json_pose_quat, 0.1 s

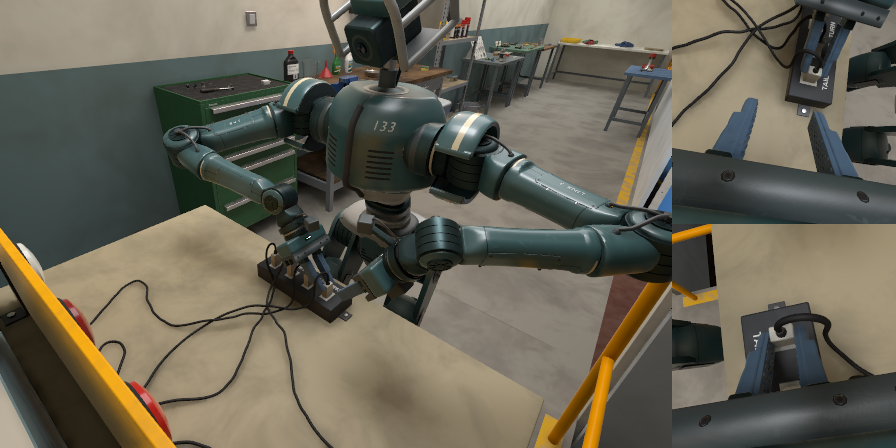R 281 48 70, 1 64 -77, 100 0 1, 21. L 327 159 160, -1 -65 -76, -100 0 0, 50. Base. Camera 753 439 611, -67 -52 -53, -63 77 4
{"right": {"position": [0.281, 0.048, 0.070], "rotation": [0.237, -0.663, -0.667, -0.244], "gripper": 0.021}, "left": {"position": [0.327, 0.159, 0.160], "rotation": [0.245, 0.663, -0.665, 0.241], "gripper": 0.050}, "base": [0.000, 0.000, 0.000]}

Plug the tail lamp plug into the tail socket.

{"right": {"position": [0.281, 0.047, 0.072], "rotation": [0.232, -0.665, -0.668, -0.242], "gripper": 0.000}, "left": {"rotation": [0.245, 0.663, -0.665, 0.240]}}
